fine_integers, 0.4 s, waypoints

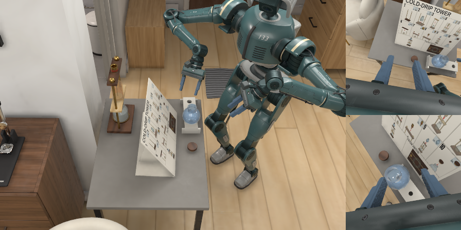R 417 -94 232, 52 28 -81, 48 -88 0, 70. L 477 249 424, 53 -37 -77, -57 -82 0, 39. Base. Camera 1264 866 1450, -41 -53 -74, -80 60 2
41713,-9428,23234,-27583,-7065,-9060,6978,47680,24858,42376,26441,-8366,9638,3883,0,0,0

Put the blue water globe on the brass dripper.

40800,-6032,18804,-27061,-8238,-8786,6978,47692,24867,42361,26423,-8384,9608,3883,-1,0,0
